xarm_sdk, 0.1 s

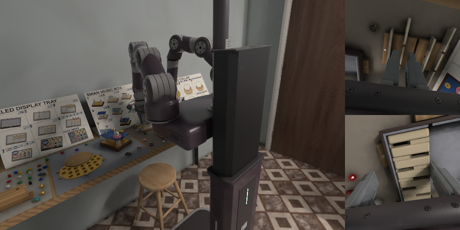R 398 -113 27, 0 1 -100, -100 0 0, 94. L 499 53 53, -1 0 -100, 100 1 -1, 16. Base. Camera -462 536 497, 74 -56 -36, -62 -78 -7
right.set_servo_cartesian([398.3, -112.9, 27.5, -179.9, 0.6, -89.7])
right.set_gripper_position(849)
left.set_servo_cartesian([498.5, 53.3, 53.5, -179.4, 0.1, 90.6])
left.set_gripper_position(144)
base.move(0.0, 0.0, 0.0)

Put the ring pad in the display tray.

right.set_servo_cartesian([396.1, -113.0, 30.1, -179.8, 0.6, -89.7])
right.set_gripper_position(850)
left.set_servo_cartesian([498.5, 53.5, 53.5, -179.4, 0.1, 90.6])
